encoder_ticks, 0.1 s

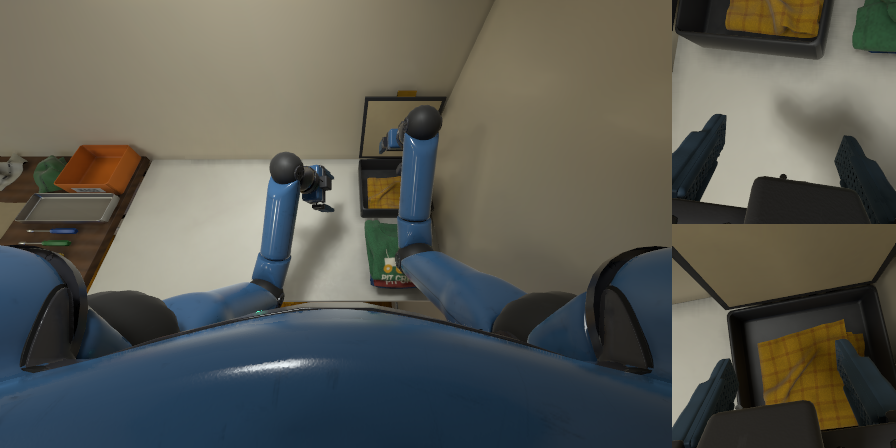R joints -4 26 112 -3 -106 2, 630 -190 227, 54 -1 -84, 0 -100 1, 84. L joints -17 12 122 18 -109 -67, 500 24 167, 31 -39 -87, -94 -1 -33, 94. Torso joints 626. Base. Head 0 63. Camera 93 0 752, 46 0 -89, 0 -100 0
2005,2348,3327,2016,839,2070,84,1859,2189,3439,2248,813,1284,94,626,0,0,2048,2050,2764

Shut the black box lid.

2015,2380,3315,2018,861,2065,84,1859,2189,3439,2248,812,1284,94,626,0,0,2048,2050,2764
